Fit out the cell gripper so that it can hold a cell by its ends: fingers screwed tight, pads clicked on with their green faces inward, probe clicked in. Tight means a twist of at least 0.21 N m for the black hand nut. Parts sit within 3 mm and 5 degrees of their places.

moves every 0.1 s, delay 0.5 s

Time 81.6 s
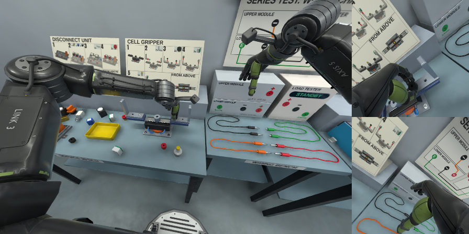C544 R570554352500600499516500599096t515488623i521606624m504606625r487607622l472604602e612541278 L500598357499600499465499406018t516470624i524435625m506438625r490458556l478459551e418531313

L501499496500537500500e503542507
Re499501501 L501500495500542500500e513548509
L501500495499548500500t494484494i499513496m500508496e527541512
L500500494498552500500t492485495i500511497m500506497e539525514
L500500493499553500500t494489497i500509498m500504498e546509514
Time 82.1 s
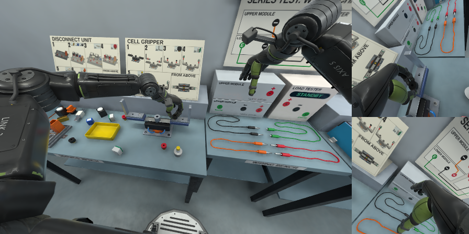C544 R570554352500600499516500599096t515488623i521606624m504606625r487607622l472604602e612541277 L499598358499600500412499452018t517469624i523434625m506438625r490457556l478458551e412540312

L499498497500487500500t500496499i500505499m500501500e493498498
L498497496t507503501i499500500m501496501
Lt507504500i499497500m500493501
Lt506506500i499496500m500494500
hold
